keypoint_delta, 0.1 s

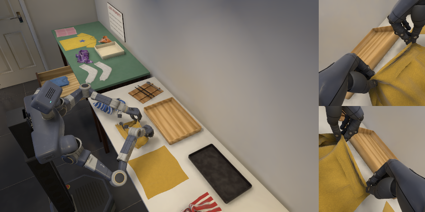R -88 1283 1129, 11 98 18, 51 -21 83, 0, tips 14 38 126, 21 49 125, 3 47 126, -12 47 122, -28 49 109. L -164 1270 1265, 24 97 2, -97 24 -9, 0, tips 14 -40 125, 21 -51 126, 3 -50 125, -13 -47 122, -28 -49 109. Base. Camera 2159, 0 66 75, 100 0 0

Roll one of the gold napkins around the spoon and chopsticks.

R511513506501500500500500500t503523491i498489495m501494497r500501500l500500500 L515513508495501499496502499t503479492i499513495m501505497r500500500l500500500 B500500500
